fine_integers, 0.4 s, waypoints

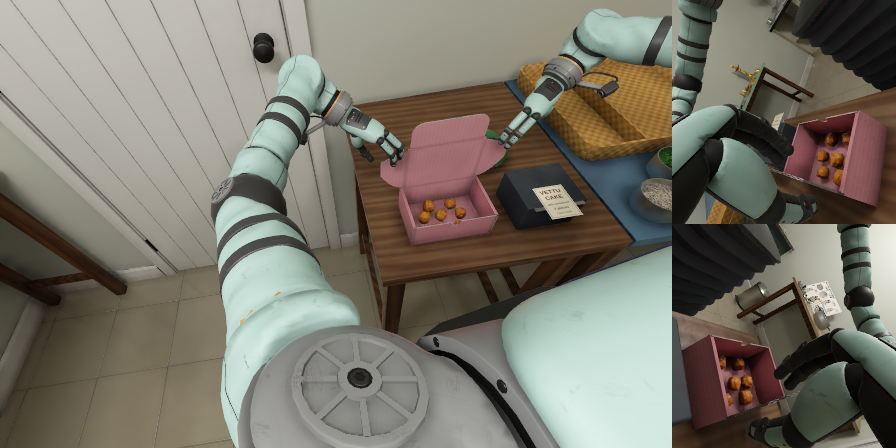R 457 -228 160, 8 33 -94, -45 85 26, 40, tips 13 13 104, 18 66 106, 3 65 105. L 505 32 161, -4 -33 -94, 72 64 -26, 40, tips 12 -13 104, 18 -65 105, 4 -66 105. Base. Camera 50 226 614, 59 -11 -80, -30 -95 -9
45731,-22827,16024,-6634,28700,4652,3966,1275,1325,10436,1778,6567,10553,330,6536,10545,50452,3177,16138,11909,27549,-4972,3962,1230,-1344,10399,1771,-6543,10515,352,-6589,10498,0,0,0

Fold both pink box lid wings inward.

46407,-19367,15843,-5623,28810,4522,3965,1287,1301,10437,1775,6581,10553,333,6491,10541,49801,-105,15793,10990,27808,-4983,3961,1230,-1325,10399,1767,-6563,10517,355,-6596,10494,-1,15,-1
